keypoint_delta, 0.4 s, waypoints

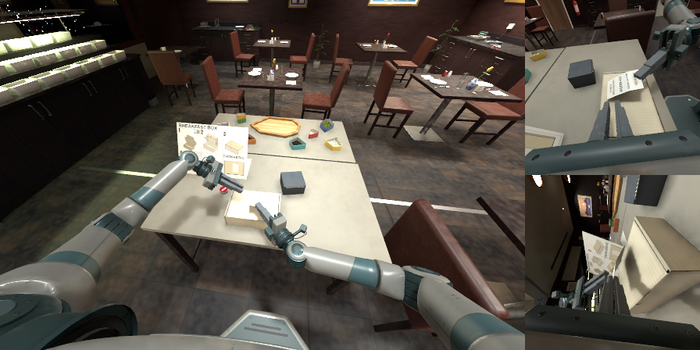R -17 644 431, -51 15 85, -2 98 -19, 0. L -105 637 524, 77 64 -4, -4 0 -100, 12. Base. Camera 1578, 0 72 69, 100 0 0

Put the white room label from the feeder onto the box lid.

R499510498501496501501505499 L501500499 B500500500
